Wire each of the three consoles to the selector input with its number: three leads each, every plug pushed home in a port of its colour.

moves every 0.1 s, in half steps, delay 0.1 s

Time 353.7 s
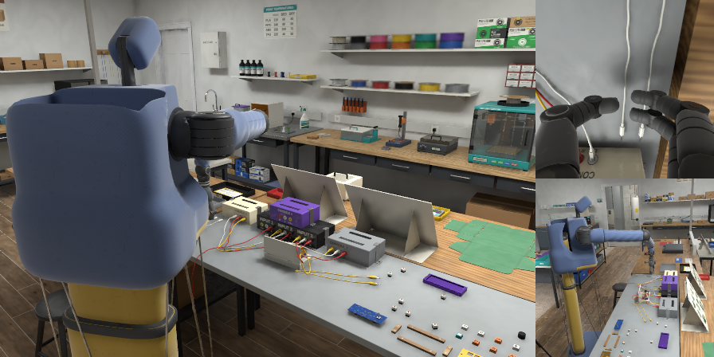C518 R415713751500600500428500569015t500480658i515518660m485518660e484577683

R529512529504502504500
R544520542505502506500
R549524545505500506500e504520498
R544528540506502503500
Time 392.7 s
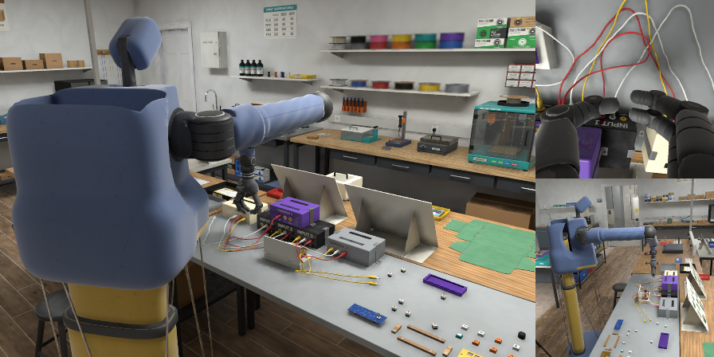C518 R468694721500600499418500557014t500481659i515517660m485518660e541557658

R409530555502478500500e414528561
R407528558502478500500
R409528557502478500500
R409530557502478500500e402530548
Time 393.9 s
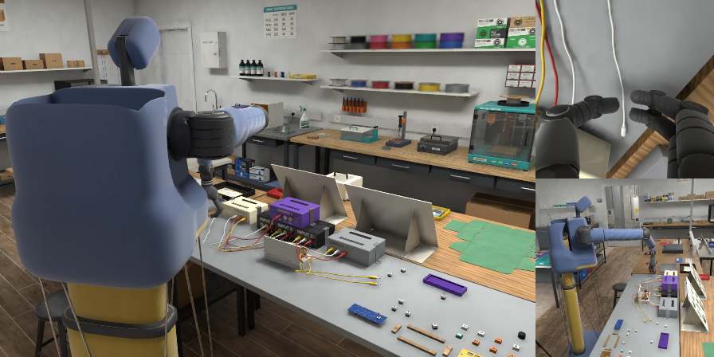C518 R418713754500600500402500520014t500481659i515517660m485518660e483574683

hold
hold
R502506520
R506516544
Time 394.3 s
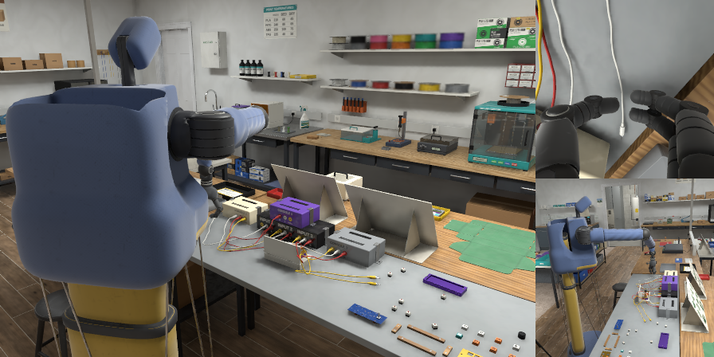C518 R419714756500600500402500521014t500481659i515517660m485518660e482574684

R510522557
R512524561
R514528557
R509530547
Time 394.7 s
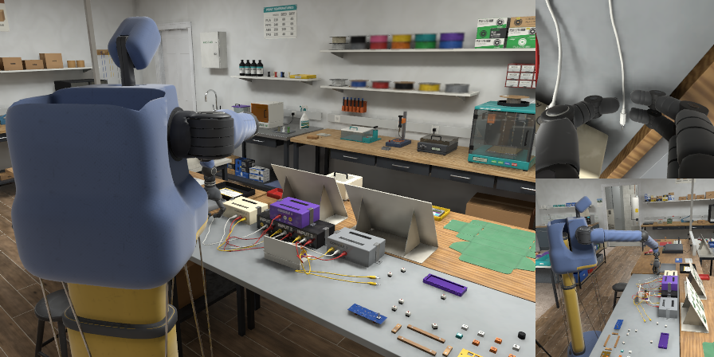C518 R422720769500600499402500521014t500481659i515517660m485518660e470582684

R505528526
R501522506
R500512498
hold
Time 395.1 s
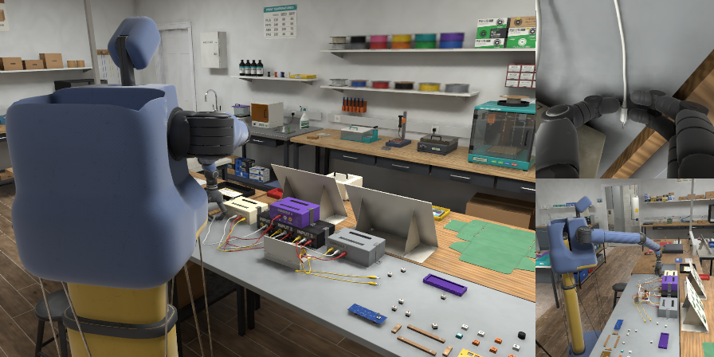C518 R422725773500600500402500521014t500481658i515517660m485518660e464587684

hold
Ri500501501
R500500500t500503501i500497501m500496501
Rt500504501i500496501
Rt500504500i500495500m500495500
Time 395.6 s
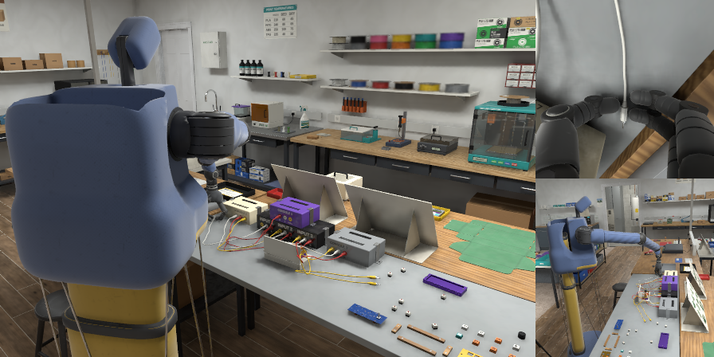C518 R422725773500600500402500521011t500482658i515516660m485516660e464587684

Rt500504500i500495500m500495500
Rt500499500i500495500m500499500
Ri500495500m500501500
Ri500495500
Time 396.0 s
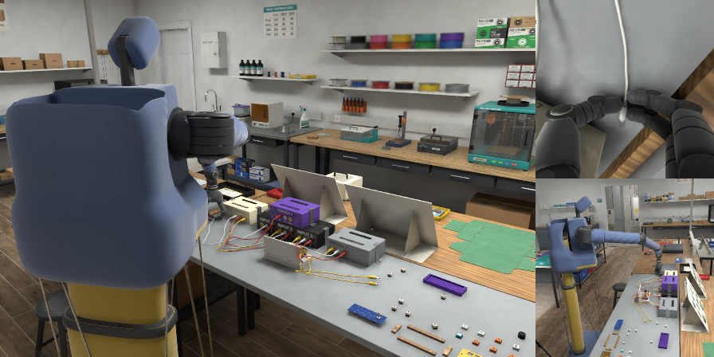C518 R422725773500600500402500521005t500484659i515511660m485513660e464587684

Ri500495500
Ri500495500
Ri500495500
Rt500502500i500500499m500499500
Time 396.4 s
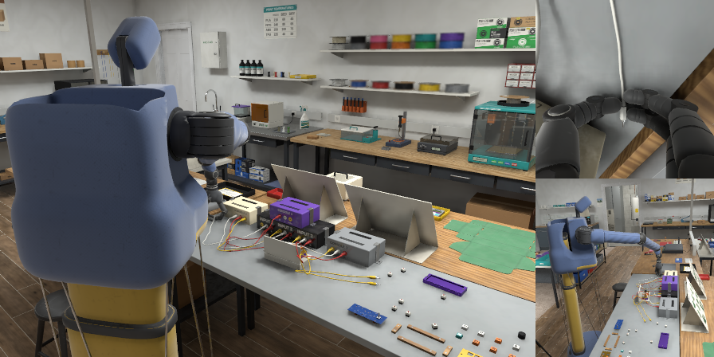C518 R422725773500600500402500521005t500483658i515506660m485514660e464587684

Rt500504499i500499499m500497499
hold
R498494496
R498488496i500498499
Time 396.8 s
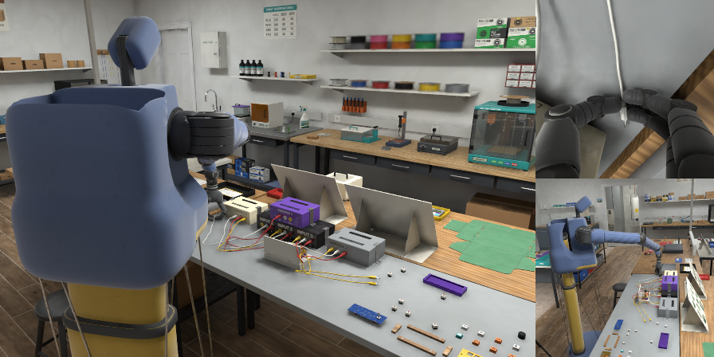C518 R423725773500600500402500521003t500485658i515506660m485514660e464587684

R500482496e492492503
R500478496t500502499i500499499
R498476496
R498480496
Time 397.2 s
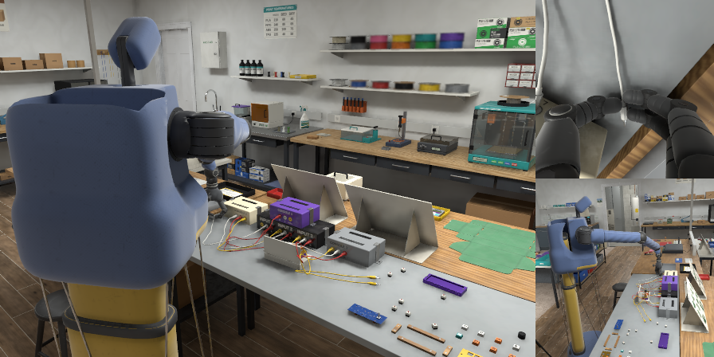C518 R422721773500600500402500521003t500485658i515506660m485514660e466583685

R498486498
hold
hold
hold
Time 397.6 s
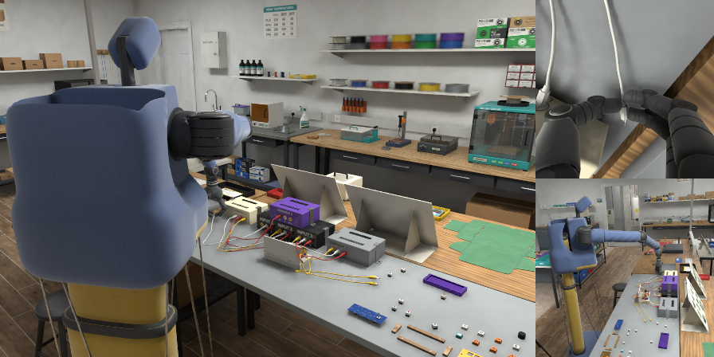C518 R422719773500600500402500521003t500485658i515507660m485514660e467582685

hold
hold
R500496496
hold
hold
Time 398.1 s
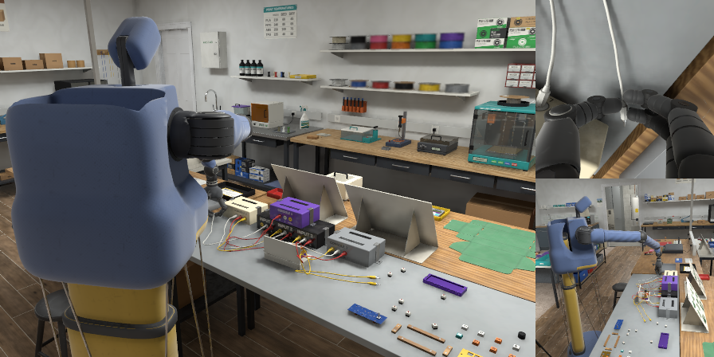C518 R423719773500600500402500521003t500485658i515507660m485514660e467582685

R498498496
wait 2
R503484490
R508470479500502500500
R513452471500506502500
